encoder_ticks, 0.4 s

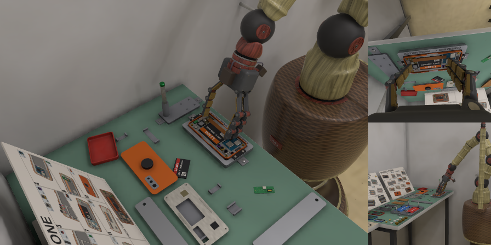R joints 4 -24 39 124 22 16 -27, 458 -3 895, 43 7 -90, -7 100 5, 102. Torso joints 94. Base. Camera 843 512 1567, -33 -61 -72, -86 51 -4
2097,1777,2496,3461,2293,2233,1742,102,94,0,0,2048

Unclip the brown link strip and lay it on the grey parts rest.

2097,1777,2519,3455,2316,2217,1719,102,94,0,0,2048
